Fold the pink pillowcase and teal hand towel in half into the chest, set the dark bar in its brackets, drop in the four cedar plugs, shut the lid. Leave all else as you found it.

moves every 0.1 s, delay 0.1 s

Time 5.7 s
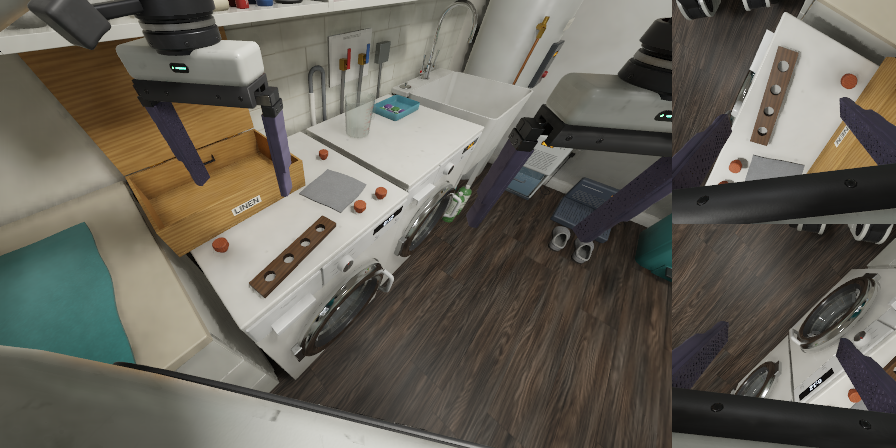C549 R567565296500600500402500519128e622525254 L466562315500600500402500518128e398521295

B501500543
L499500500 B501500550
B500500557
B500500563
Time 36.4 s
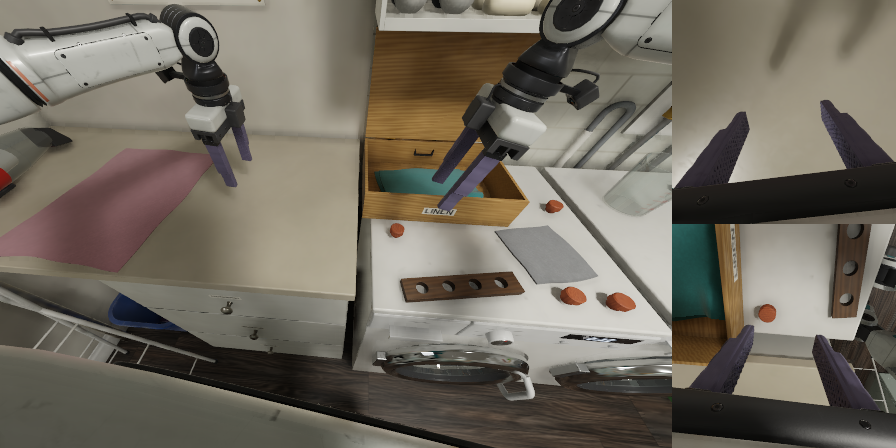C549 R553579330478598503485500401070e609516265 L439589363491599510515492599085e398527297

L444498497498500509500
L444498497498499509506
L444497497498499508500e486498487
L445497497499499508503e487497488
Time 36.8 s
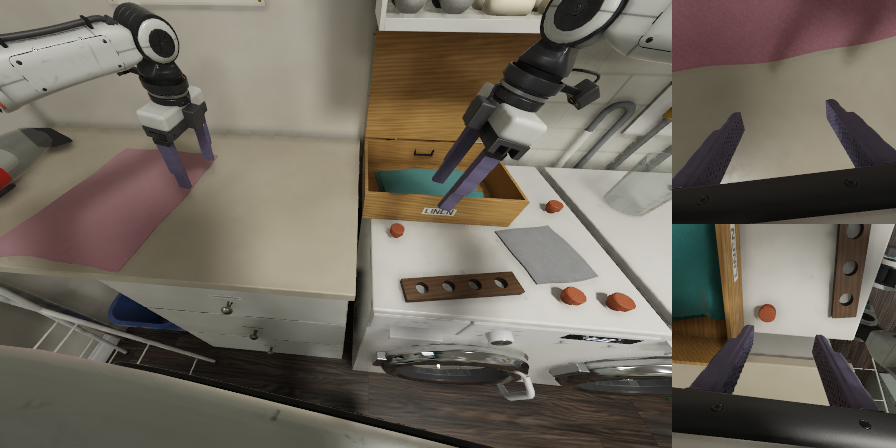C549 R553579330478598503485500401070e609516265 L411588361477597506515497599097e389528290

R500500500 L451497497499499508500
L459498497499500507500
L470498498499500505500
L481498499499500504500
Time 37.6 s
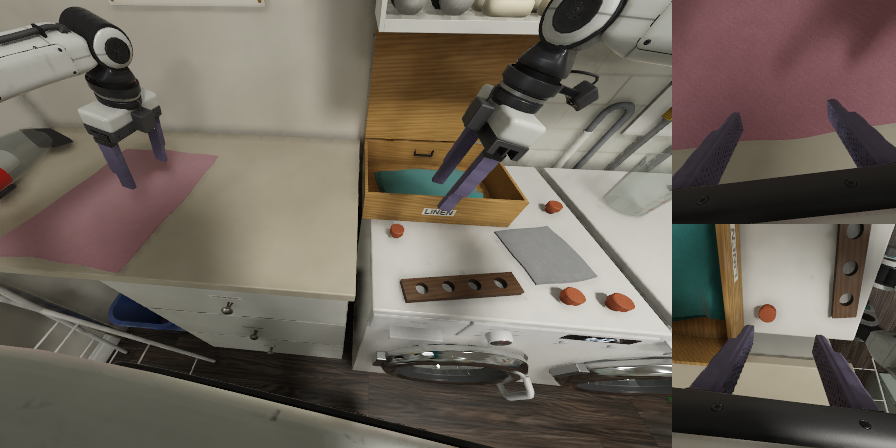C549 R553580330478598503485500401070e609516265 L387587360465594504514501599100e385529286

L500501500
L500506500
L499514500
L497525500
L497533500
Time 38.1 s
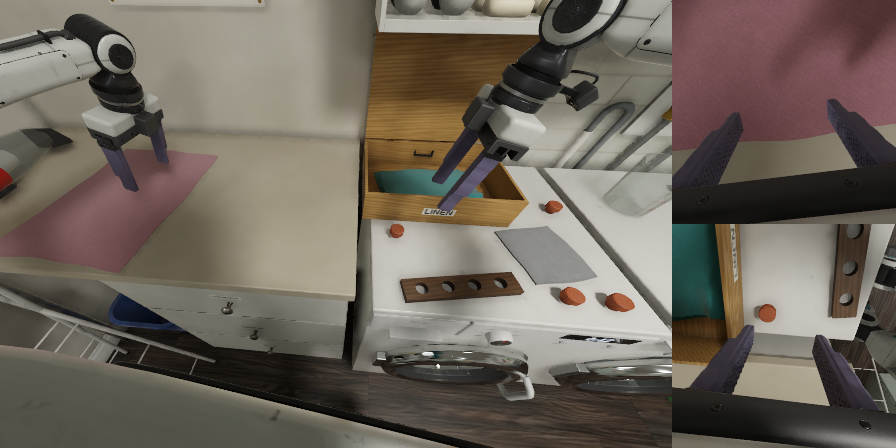C549 R553580330478598503485500401070e609516265 L387590360465594504514501599100e385530286

L498535500501500499500
L498531500
L498524500e500505501
L499517501
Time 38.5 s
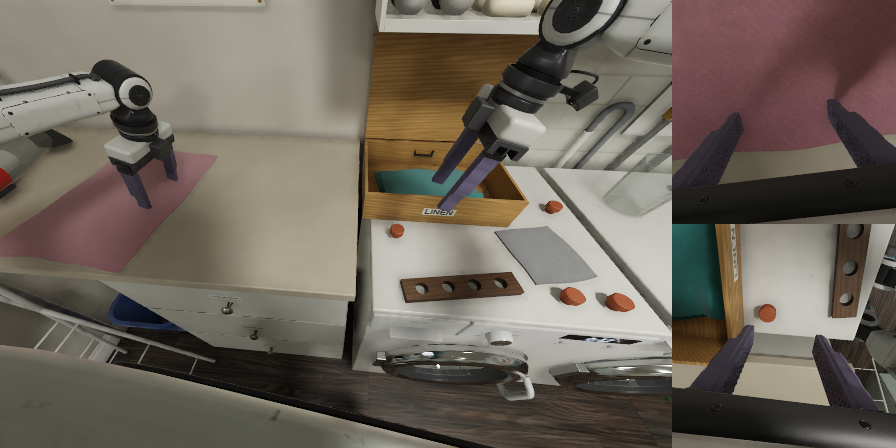C549 R553580330478598503485500401070e609516265 L386605360466594505514500599100e384535286

L501509501
L501505500
L500505499
hold
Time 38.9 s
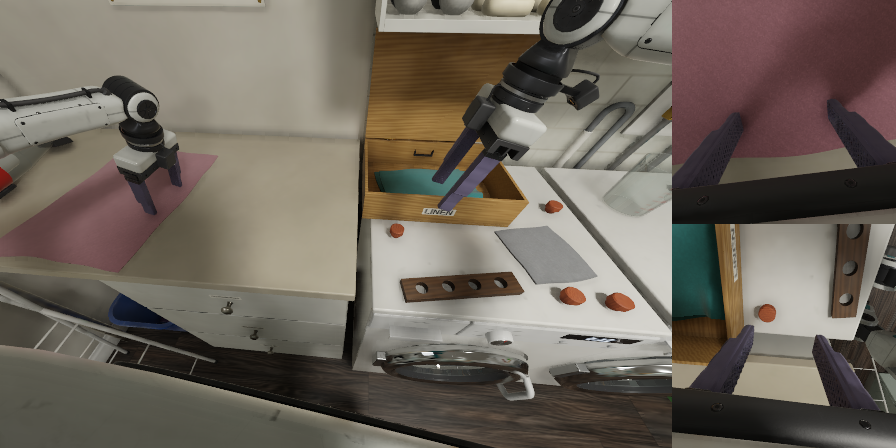C549 R553579330478598503485500401070e609516266 L385609360466594505514500599100e384536286

hold
L505504499
L512504498
L522504497
L531504495
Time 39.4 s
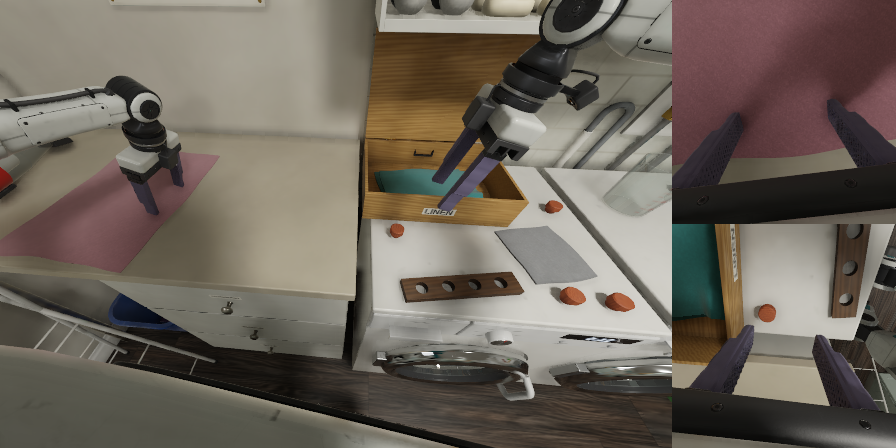C549 R553580330478598503485500401070e609516266 L389609360465594505514500599100e385535287

L538504495
L543504494e511497510
L546504494e513496511
L547504494e516499514
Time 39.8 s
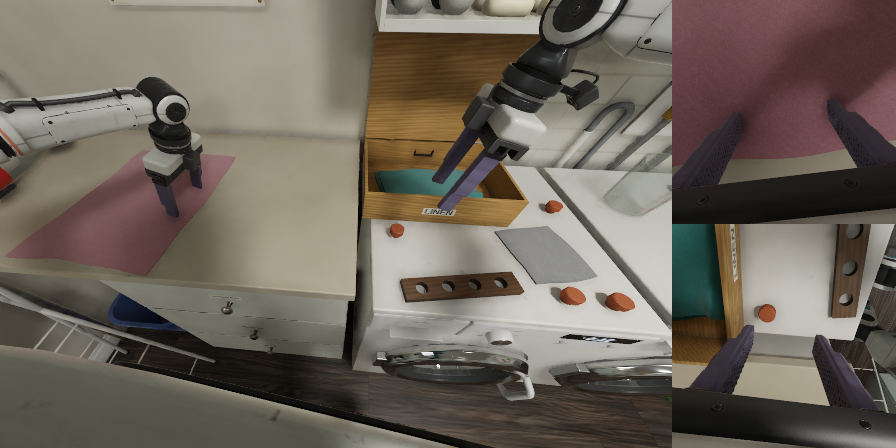C549 R553579330478598503485500401070e609516266 L403609358465594505514500599100e388535290

L546504494e517501514
L546504493e519498514
L546504493
L546504494
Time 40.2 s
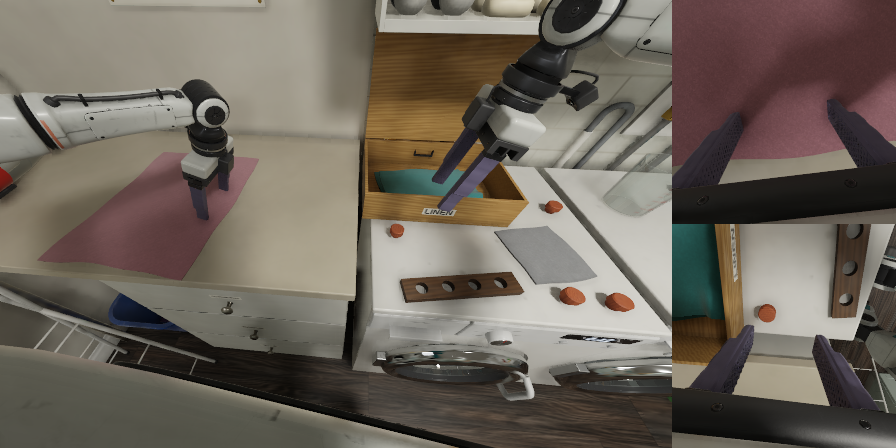C549 R553579330478598503485500401070e609516266 L425609355465594505514500599100e399533299

L546504494
L545504493
L546504493
L546504494e531499513
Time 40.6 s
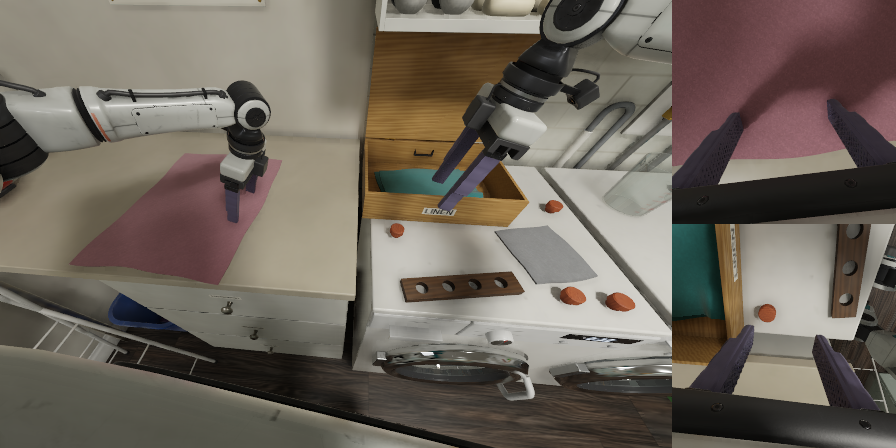C549 R553579330478598503485500401070e609516266 L442609352465594505514500599100e407534303

L546504494
L546504494
L546504493
L546503493
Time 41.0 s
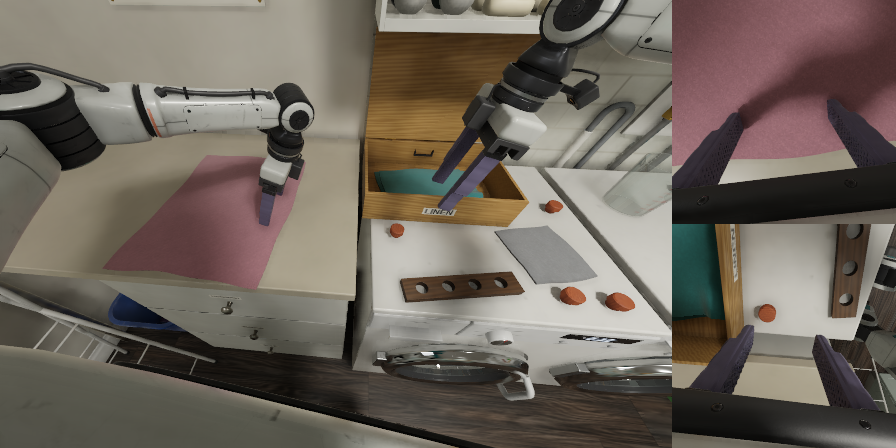C549 R553579330478598503485500401070e609516266 L462609350465594505514500599100e422534309

L546503493
L546503494e538501503
L546503494
L545503494
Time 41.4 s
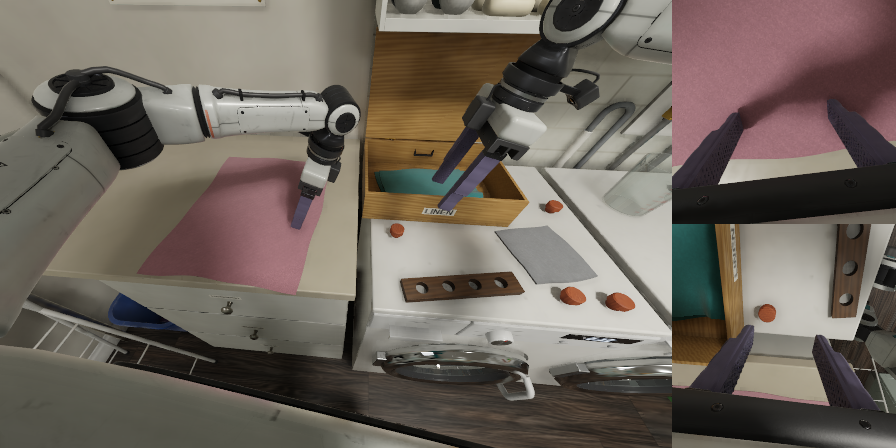C549 R553579330478598503485500401070e609516266 L482609347465594505514500599100e438535311

L541503494
L535503495
L525503496
R500500500 L516503497
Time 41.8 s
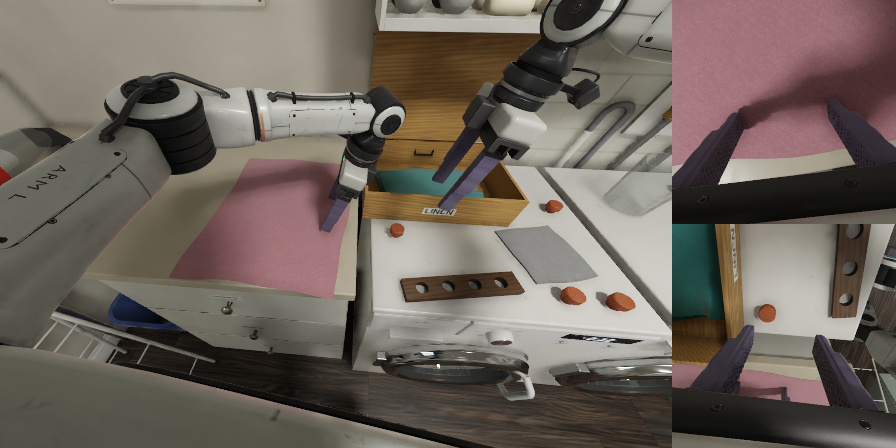C549 R553579330478598503485500401070e609516265 L499608345465594505514500599100e455536310

R500497500 L508499499
R499493501 L503495500500501499497
R495489502 L495488501500500499500
R489489503 L487483501500500499493
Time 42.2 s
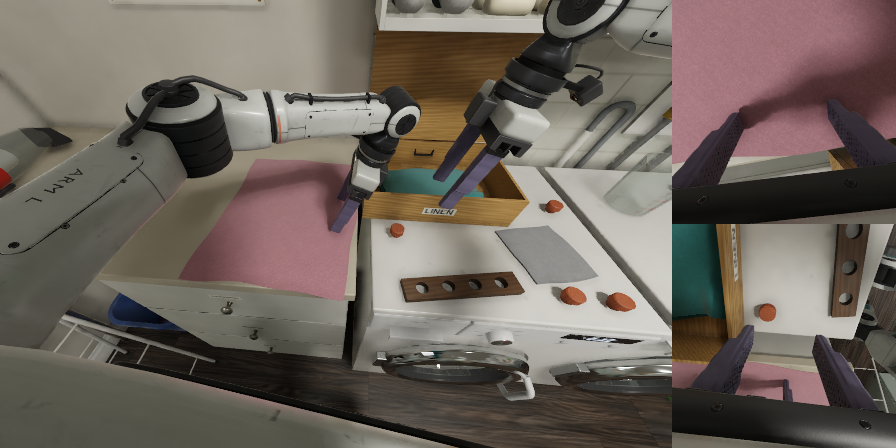C549 R553578330478598503485500401070e609515265 L503608344466594505515500599100e458536309

R480494506 L477482503500500498500e472485503
R471501508 L467483505499500498495
R462508510 L458487506499500498500
R457513512e471503520 L453490507499500498495
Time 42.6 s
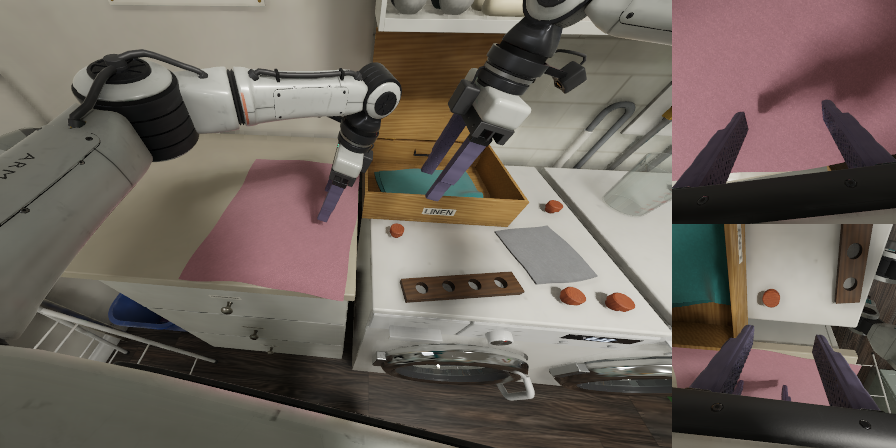C549 R545575332478598503485499401070e603514270 L493600346468595505515500599088e447531311

R456516513e467503520 L450490507499500498500
R456516513e466506519 L451490507499500498495
R456516512e465508517 L451490507499499497500
R457515513501500501500e464510516 L451491507499499497495
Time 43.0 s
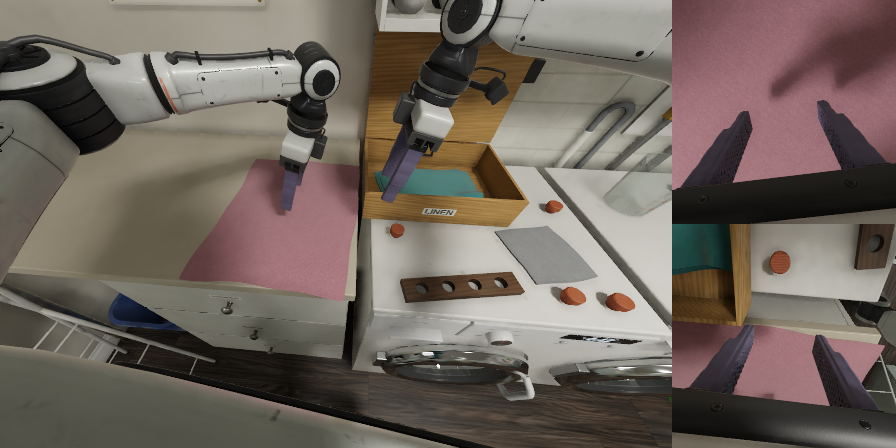C549 R523583339478598502485499401070e584517281 L469595349472596504515500599078e421529307

R461514512e466509512 L451491507499500498500
R467512509 L452490507500500498497
R477508507 L457491506
R485504504 L463492505500500499500
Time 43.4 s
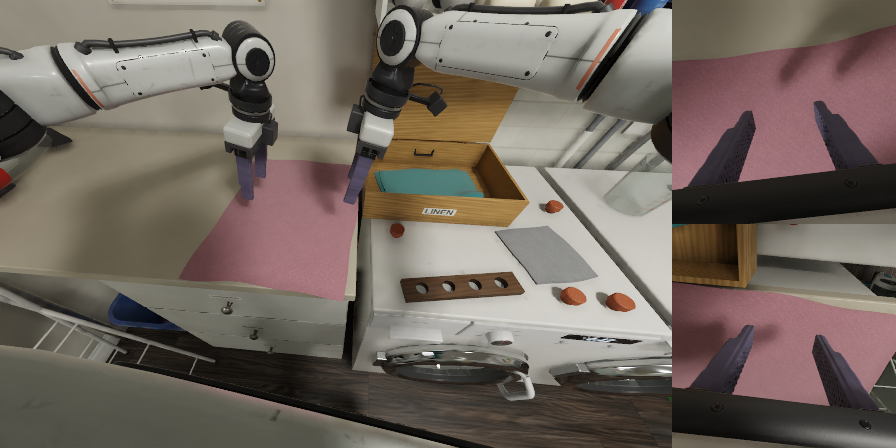C549 R508588343478598503485499401070e573520285 L450591352476597504515500599070e408528302

R493502502 L474495503499500499500e485497491
L484497502
hold
L498500501
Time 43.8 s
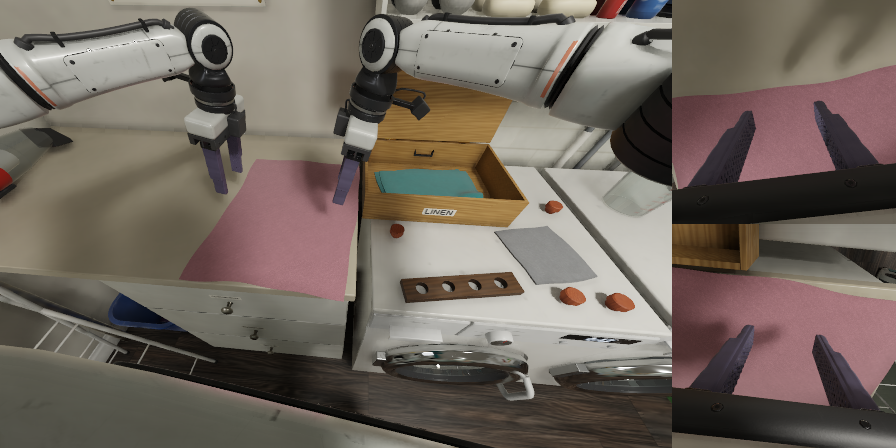C549 R504589344478597503485500401070e569521286 L438589353478598503515500599070e400528298

hold
hold
R500506500 L500506499
R501513500 L500513499
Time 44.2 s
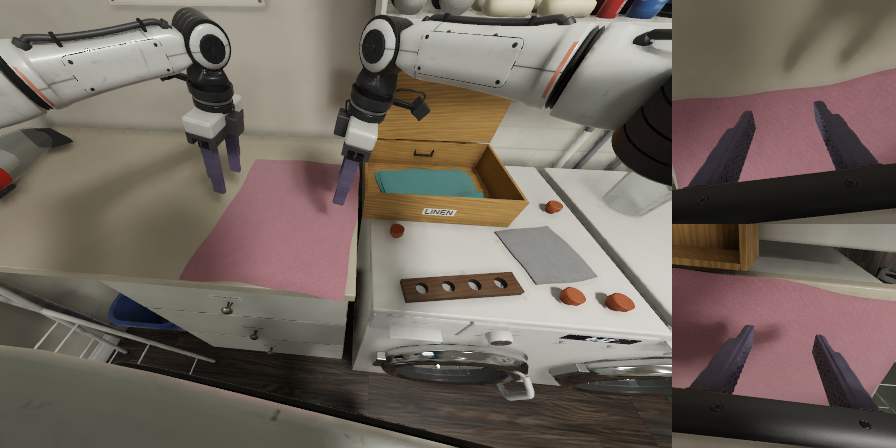C549 R504590344478597503485500401070e569522286 L438590354478597503514500599070e400528298

R501523500500499500500 L500523499
R500531500 L500531499
R500533499 L500533499
R500528499e500511502 L500529499501500500500
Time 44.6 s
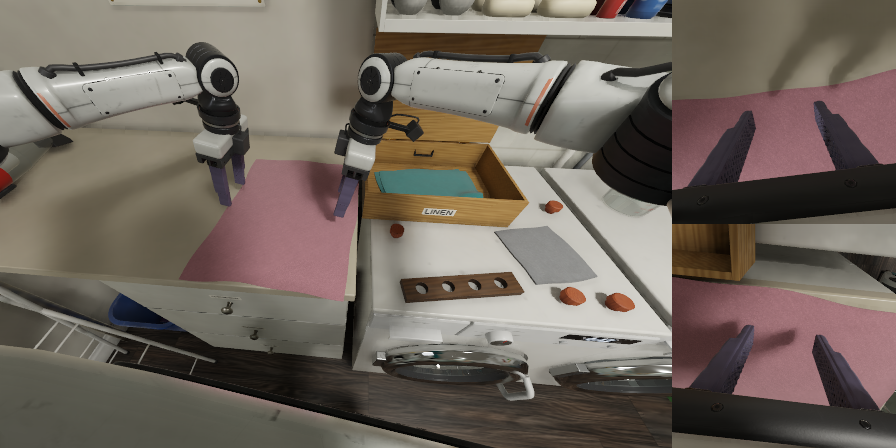C549 R504602344478597503486500401070e570528287 L438602353478597503514501599070e399533298

R500521500 L500521499
R499515500 L500515500e501502501
R500510500 L501509500
R501505500 L501505500
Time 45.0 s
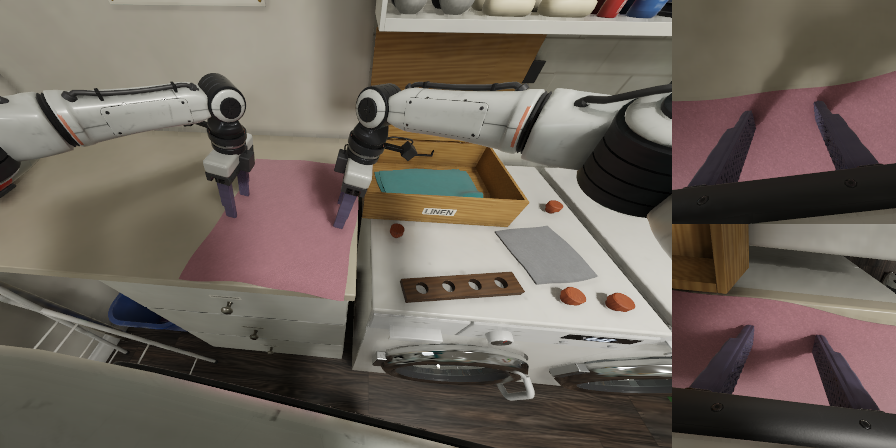C549 R504609344478597503486500401070e570531287 L438609353477597504514500599070e399535299

L500504500
hold
hold
R501504500500499500490 L500504500500500500490
R501504500500499500490 L499504500500500500490
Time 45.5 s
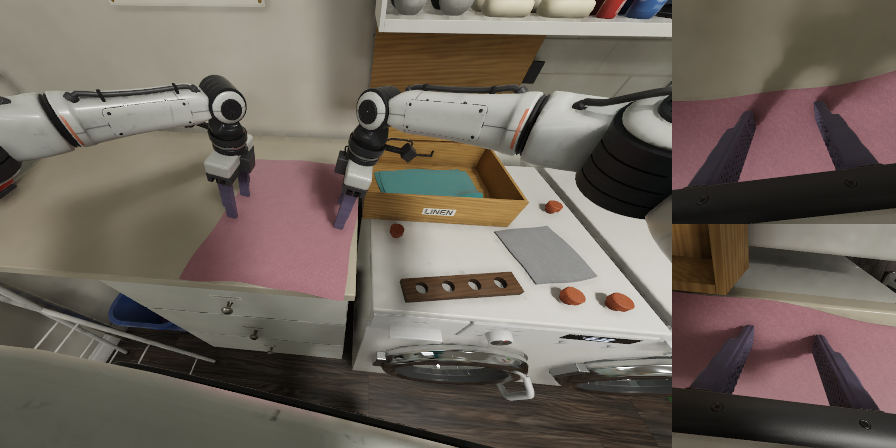C549 R504609344477597503487500401070e570531288 L438609353478597504514500599070e399535299

R502505500500500499490 L499504500500500500490
L498503500
R502505500500500499490 L498503501500500500490
R502505501500500500490 L498503501500500500490
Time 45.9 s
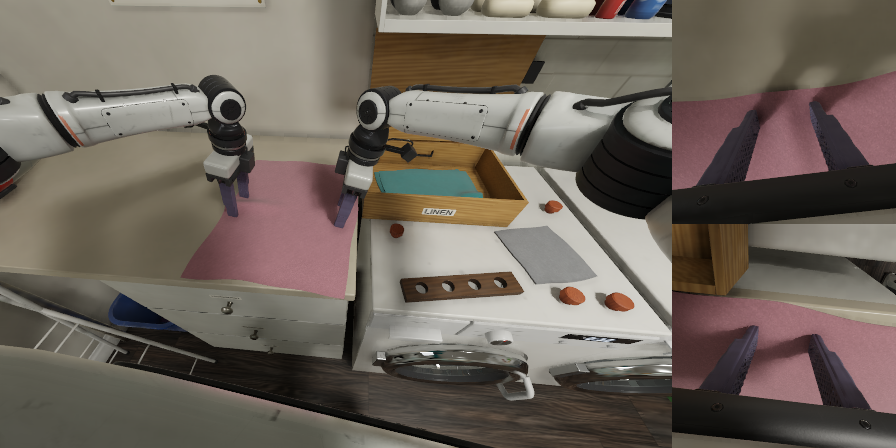C549 R505609344477597503487500401060e570531288 L437609353478597503514500599060e399535299

R502505501500500500490 L498503501500500500490
R502505501500500499490 L499503501500500500490
R501505501500500499490 L499503500500499501490
R501504501500500499490 L500504500500500501490
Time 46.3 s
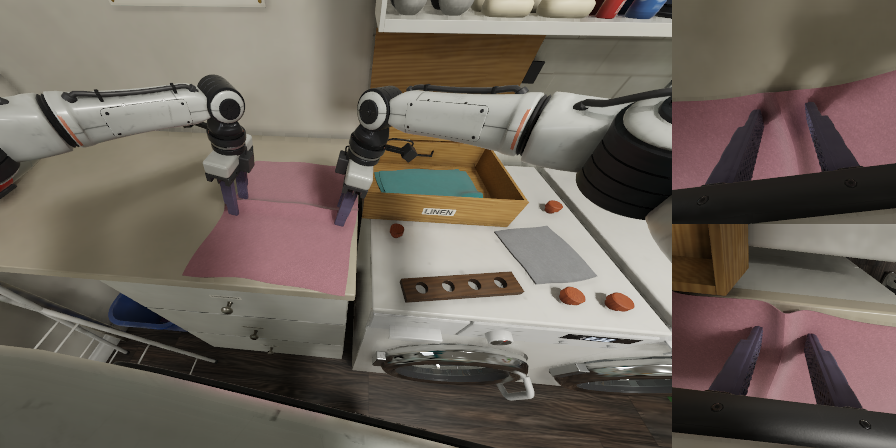C549 R505609344477597503487500401050e570531288 L437609353478598503514500599050e399535299

R500504500500500499490 L500504500500500500490
R500504501500500500490 L501504500
R500504501500500500500 L500504501500500500490
R500504501500500500490 L500504501500500500490
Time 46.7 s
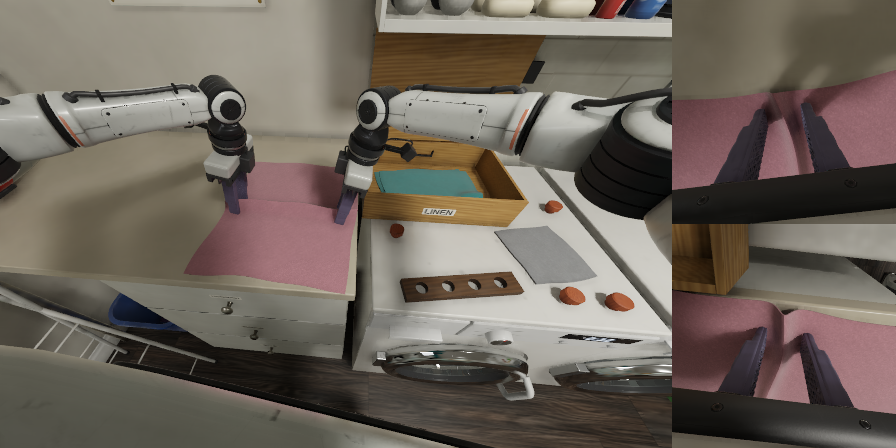C549 R504609344477597503487500401040e570531288 L438609353478597504514499599031e399536299

R500504500500500500490 L500504501500500500490
R500504500500500500490 L499504500500500500490
L499504500499500500490
R500504501500500499490 L499504500499500500490
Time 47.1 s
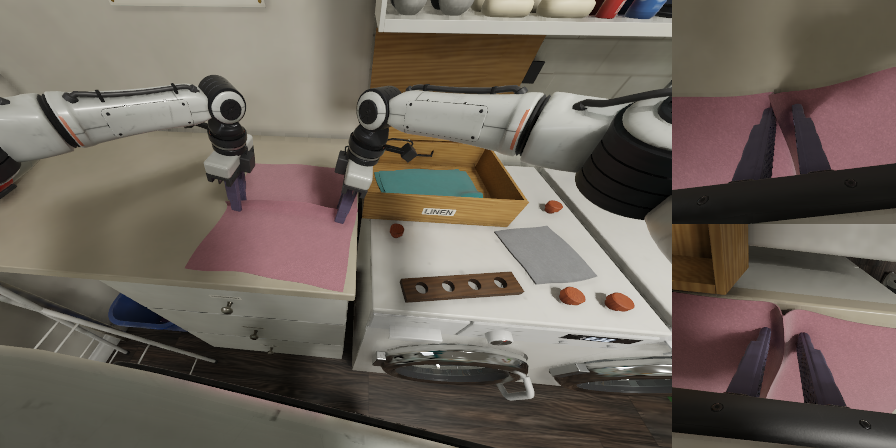C549 R504609344477597503487500401030e570532288 L438609353478598504514499599012e399536299

R500504501500500499490 L500504501500500501494
R500504501500500500490 L500504501500500501495
R500504501500500500490
R501504500500500500490 L499504500
